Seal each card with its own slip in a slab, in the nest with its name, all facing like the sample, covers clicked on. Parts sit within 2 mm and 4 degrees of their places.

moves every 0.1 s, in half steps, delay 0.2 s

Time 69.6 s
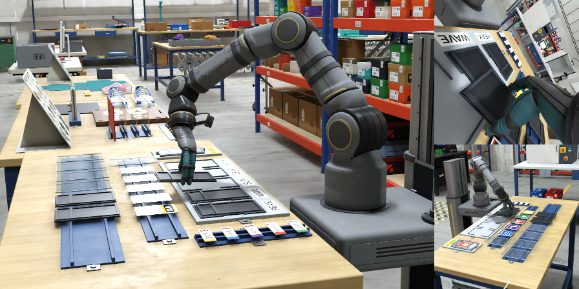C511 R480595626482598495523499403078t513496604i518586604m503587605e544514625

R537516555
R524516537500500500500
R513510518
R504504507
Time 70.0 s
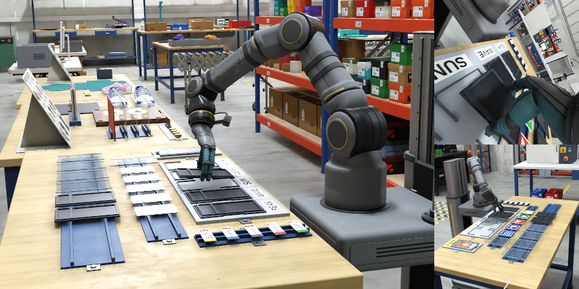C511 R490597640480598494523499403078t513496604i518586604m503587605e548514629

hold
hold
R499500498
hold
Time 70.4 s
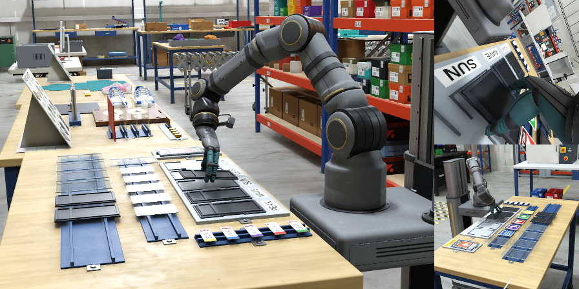C511 R492598643480598494523499403078t513496604i518586604m503587605e548515631

hold
R497502500
hold
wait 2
R500506500504500505500
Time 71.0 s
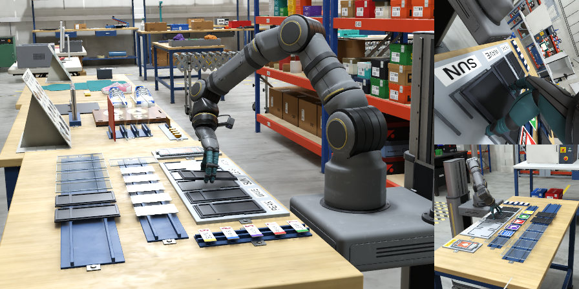C511 R491599643480598494523499403078t513496604i518586604m503587605e548515631

R501514502508502506500
R501516502
R500512500
R497508500498500501500
R499506498496498498500
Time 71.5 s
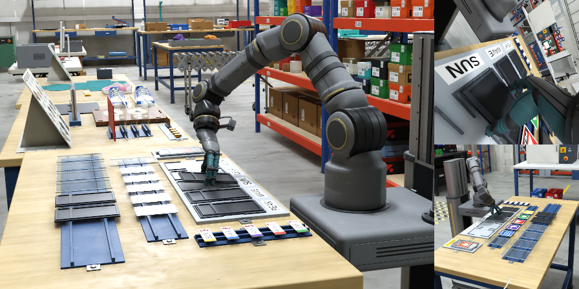C511 R491601643478597497522502402078t513496604i518586604m503587605e549515630

R500504500494498500500
R503502500496500498500t500504501i500495502
R503502500t500501500i500498500m500499500
R502502499499500498500t500499500i500501500m500501500
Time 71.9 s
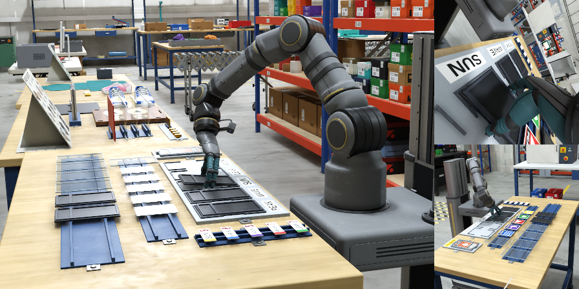C511 R491602643478597496523501403078t513496604i518586604m503587605e548516631

R500502500m500502500
Rt500499500i500502500m500503500
Rt500498500i500502500m500503500
Rt500494499i500504499
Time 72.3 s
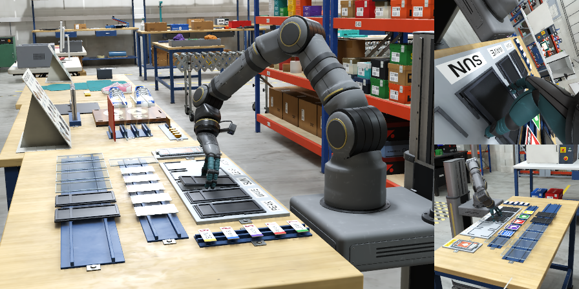C511 R492602643478597494523499403081t513494604i518588604m503588605e548516632

Rt500496499i500502499m500501500
Ri500499500
R499496498m500499500
R499486498
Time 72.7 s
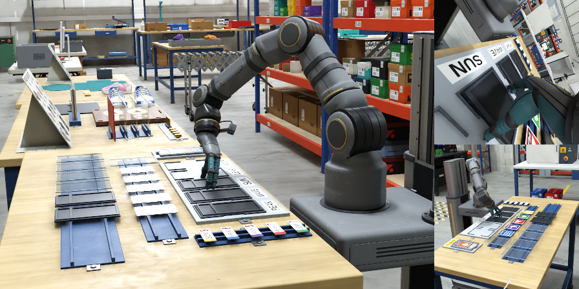C511 R492602643478597494523499403081t513489603i518591604m503590605e548516632

R499476498
R500466500
R500468500
R500478500
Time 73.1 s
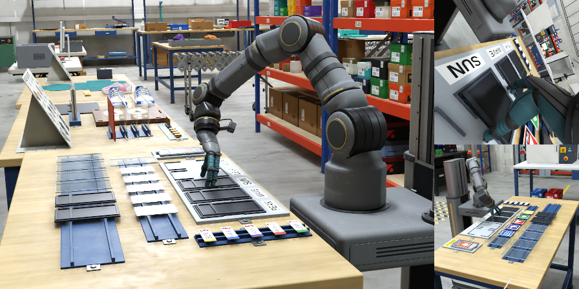C511 R492600643478597494523499403081t513489603i518589604m503590605e548516631

hold
hold
hold
hold
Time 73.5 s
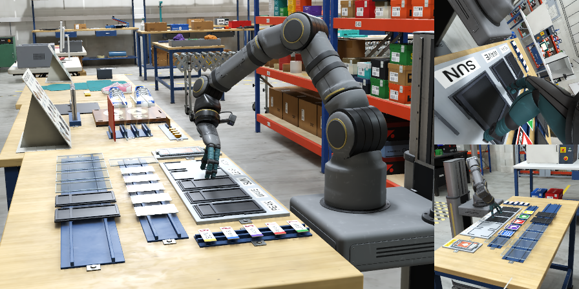C511 R492596643478597494523499403081t513489603i518589604m503590605e549514630

B500495500
B501485500
B501470500
B502457500
B502446500
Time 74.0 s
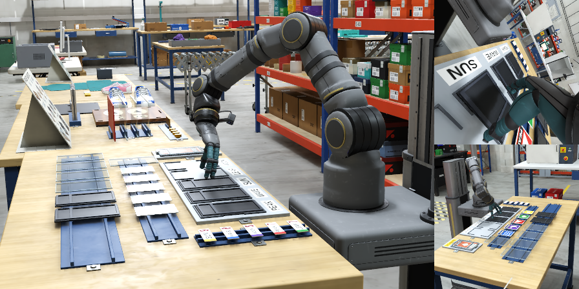C511 R491596646478597495523500403081t513489603i518589604m503590605e549514632

B503439501
B503435501
B503436500
B503440500
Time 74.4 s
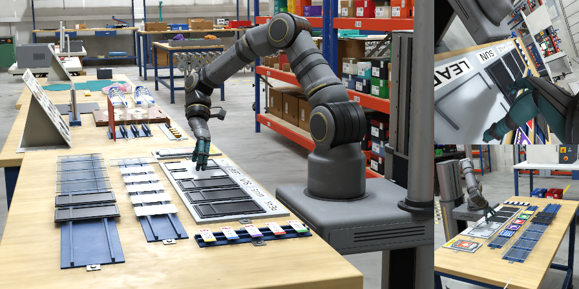C511 R485596668478597494523499403081t513489603i518589604m503590605e543514652

B503447500
B502457501
B501470500
B501485500
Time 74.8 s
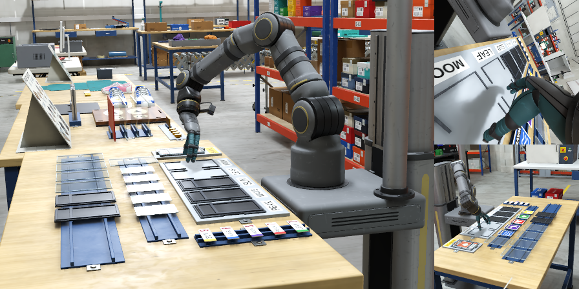C511 R478596691479597494523499403081t513489603i518589604m503590605e536514676

hold
R499498496
hold
hold
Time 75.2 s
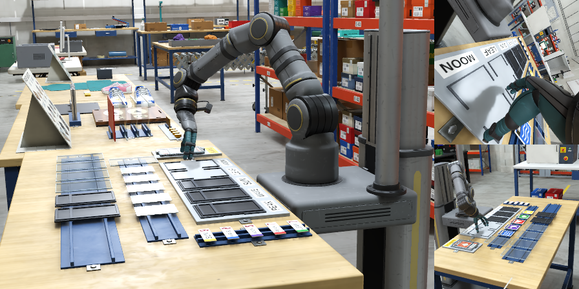C511 R476596696478597494523499403081t513489603i518589604m503590605e534514683

hold
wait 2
R494492487
R488486471
R477484449500500497500
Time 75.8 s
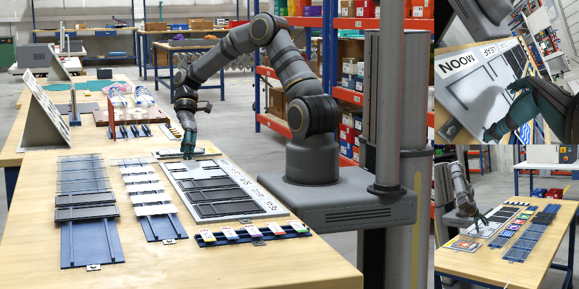C511 R476596696478597494523499403081t513489603i518589604m503590605e534514683

R470484428
R460488408500500497500
R454488395500500497500
R450492384500500497500
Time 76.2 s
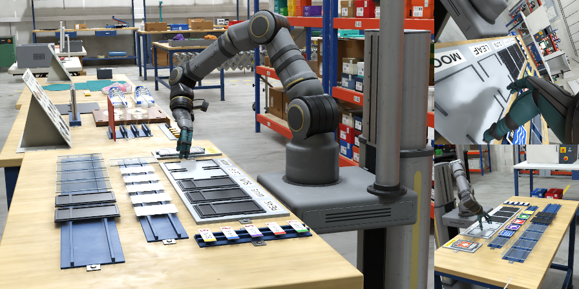C511 R473594689480598494523499403081t513489603i518589604m503590605e533512680

R449492383500500497500
R450494382500500497500
R450496382500500497500
R449498383500500497500
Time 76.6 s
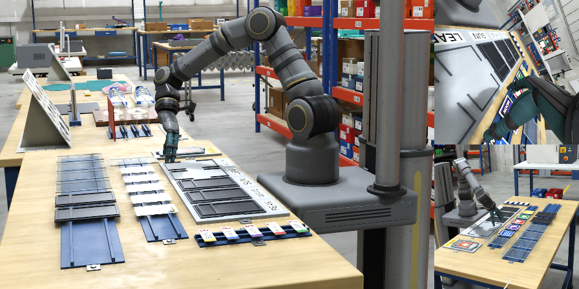C511 R465592669481598495523499403081t513489603i518589604m503590605e530510674

R449498383500500497500
R449500383500500497500
R452500383499500496500
R449502383
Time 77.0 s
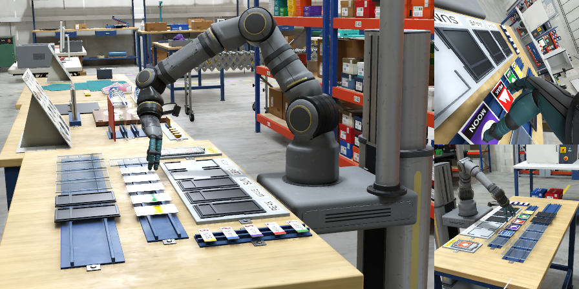C511 R456592649483598496523500403081t513489603i518589604m503590605e525511669

R449502383500500497500
R449504383500500497500
R450504384500500497500
R450506384500500497500
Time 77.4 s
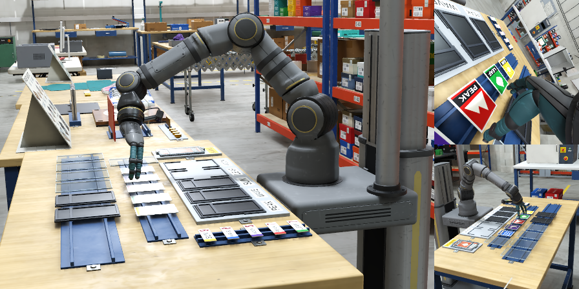C511 R447592628486599496523499403081t513489603i518589604m503590605e516515664

R450508384
R450510384500500497500
R453512387
R457516402
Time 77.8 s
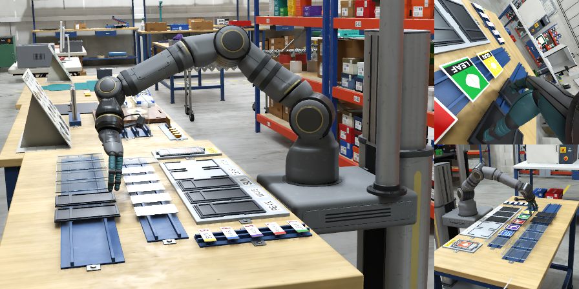C511 R439593607488599496523499403081t513489603i518589604m503590605e507523656

R463518418499500498500
R474520443
R483520462
R491514481
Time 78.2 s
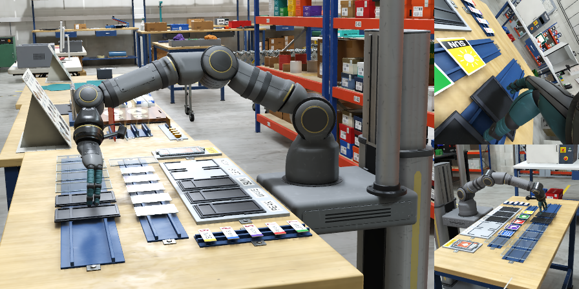C511 R431596589490599496523499403081t513489603i518589604m503590605e498535644

R496506493
hold
hold
hold
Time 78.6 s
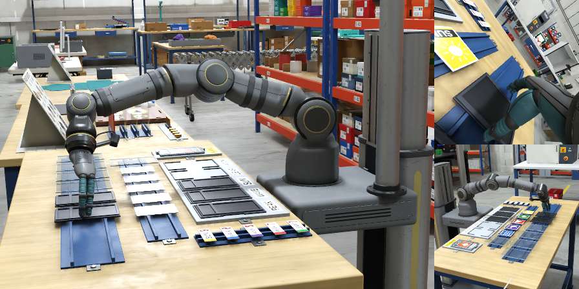C511 R429599584490599496523499403081t513489603i518589604m503590605e496541640

hold
R500498503
hold
R501498504
R501498502
R501498502
hold
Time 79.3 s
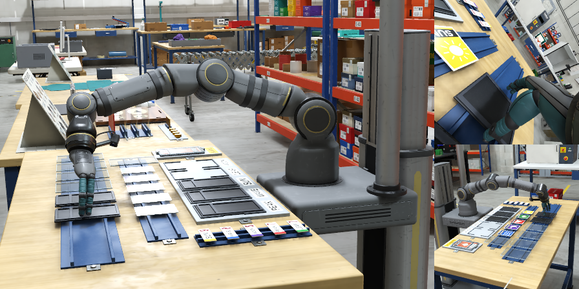C511 R429599584490599496523498403081t513489603i518589604m503590605e496540640

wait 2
R500510503
R500522503502502499500
R500526503
R498520501
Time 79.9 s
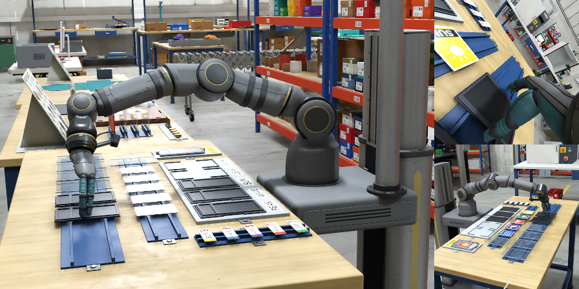C511 R429600584490599496523498403081t513489603i518589604m503590605e496540640

hold
hold
hold
Rt500509501i500493501m500496500
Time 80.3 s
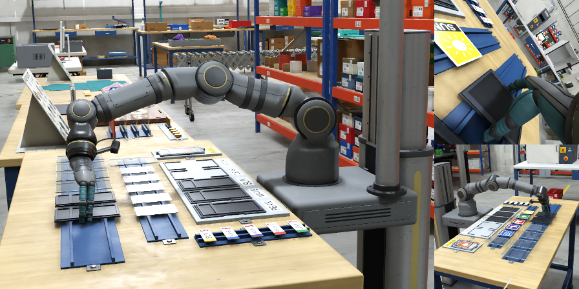C511 R429603584491600497522499403081t513489603i518589604m503590605e496542640

Rt500511501i500490501m500494500
Rt500510501i500491501m500494500
Rt500502501i500498501m500499500
Rt500507502i500493502m500498501
Rt500508502
hold
Rt500509501
hold
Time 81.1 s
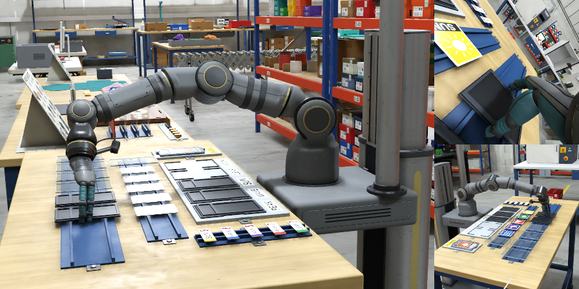C511 R429603584491600497522499403079t513494604i518585605m503586605e496542640

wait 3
R501494502
R503486503
R509476513
R519468528500500503500
R535468552
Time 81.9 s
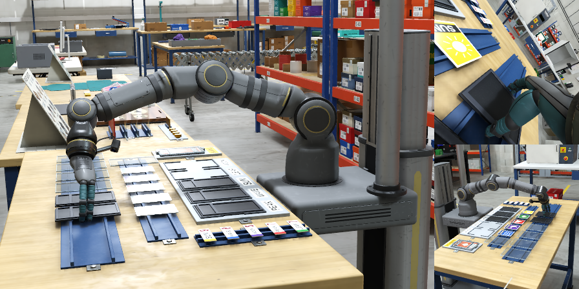C511 R429602585491600497522499403078t513495604i518585605m503586605e496541640

R549472574500500503500
R561478592500500503500
R568484600
R572488604500498503500
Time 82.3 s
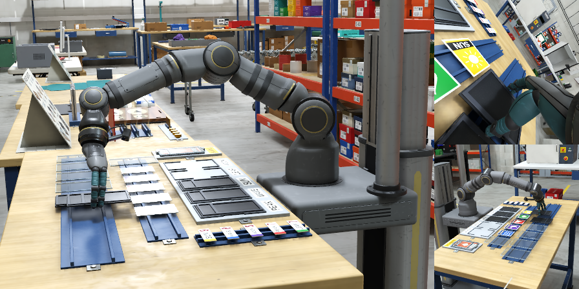C511 R435597594489599497522499403078t513495604i518585605m503586605e500531647

R572490607500498503500
R573492609
R573494609498500501500
R572496607498500501500t501508501i499494501m500498500
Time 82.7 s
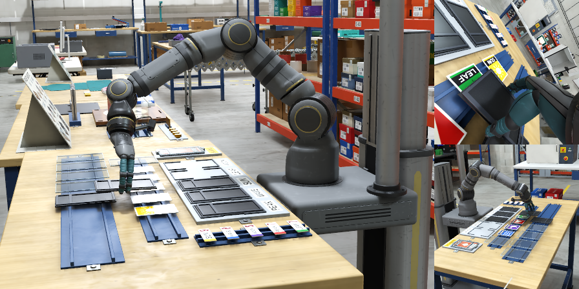C511 R447594612486599496523499403078t513495604i518585605m503586605e512518658

R572498607500500503500
R572500607500500503500
R572500607500500503500
R572502607
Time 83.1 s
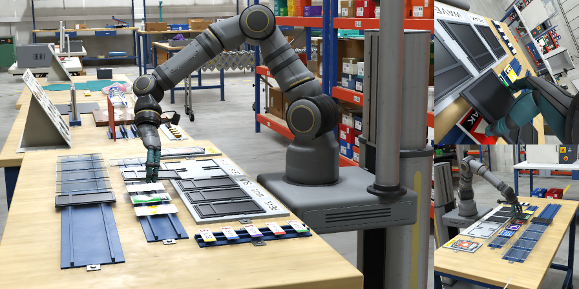C511 R460594631484599495522499403078t513495604i518585604m503586605e525509664

R570502609500498503500
R569506607
R568508603500498503500
R560510591498500501500
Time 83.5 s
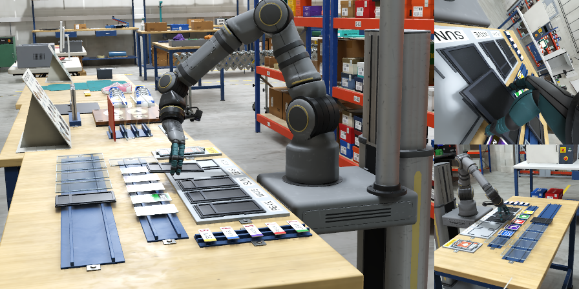C511 R473594650482598495523499403078t514495604i517586604m503586605e535505665

R551512577498500501500
R536514556
R524516537
R513512518
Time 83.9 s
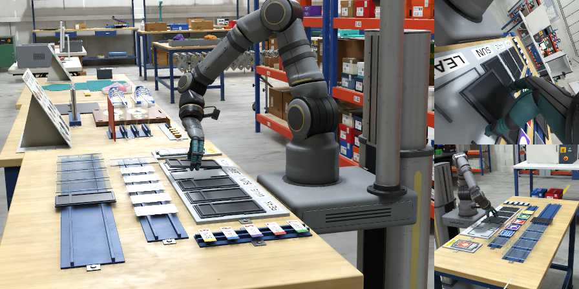C511 R483596665480598494523499403078t514495604i517586604m503586605e540504667

hold
hold
Rt499507501
hold
